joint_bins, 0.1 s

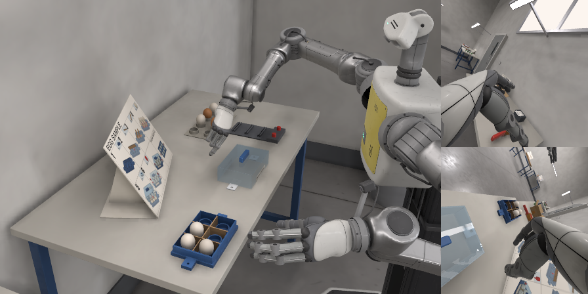R joints 76 69 -86 122 78 -27 -28, 622 -146 142, 44 5 -90, -6 100 3, 30, tips 13 19 134, 16 83 135, 7 47 80, -11 43 71. L joints -47 60 44 135 13 -25 130, 430 578 373, 89 -37 -26, -44 -86 -27, 104, tips 9 10 133, 25 -112 135, 7 -113 135, -11 -113 131. Torso joints 743. Base. Camera 460 1280 936, 8 -87 -48, -100 -10 1

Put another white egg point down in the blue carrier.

126 137 128 127 138 129 118 76 128 128 128 128 128 128 128 128 128 128 128 128 128 128 128 128 128 128 128 255 128 128 128 128 128 128 128 128 128 128 128 128 128 128 128 128
